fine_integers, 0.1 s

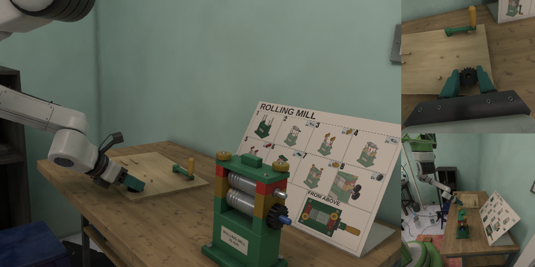R 647 -20 31, 64 -51 -57, -62 -78 0, 41. Base. Camera -203 -350 393, 96 17 -23, 18 -98 4
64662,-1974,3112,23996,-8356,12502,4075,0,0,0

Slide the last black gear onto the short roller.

64674,-1964,3879,23985,-8348,12505,138,-1,2,4
